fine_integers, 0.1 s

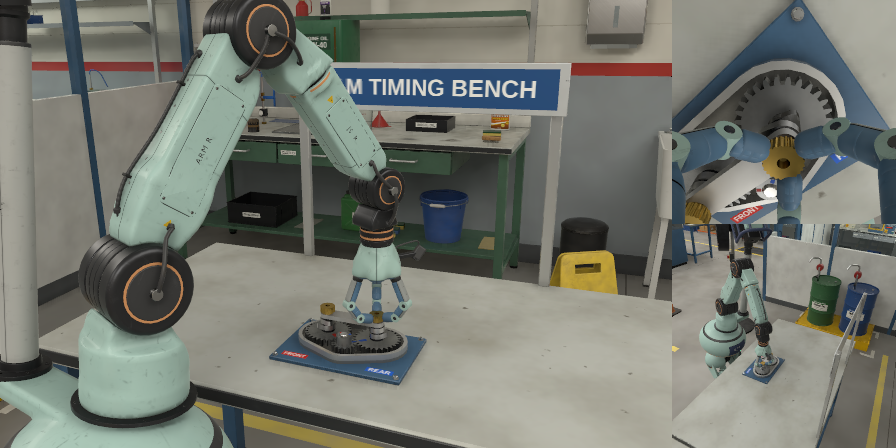R 399 -108 66, 0 0 -100, -84 -54 0, 22, tips 0 -19 131, 18 7 132, -14 13 132. Base. Camera -507 -695 581, 77 57 -29, 59 -80 -2
39892,-10755,6642,27593,-15011,8,2188,0,-1911,13147,1755,661,13195,-1398,1280,13204,0,0,0

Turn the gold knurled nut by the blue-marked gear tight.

39928,-10661,6741,26841,-16317,7,692,0,-480,12230,-674,101,11395,202,-620,11404,1,0,0
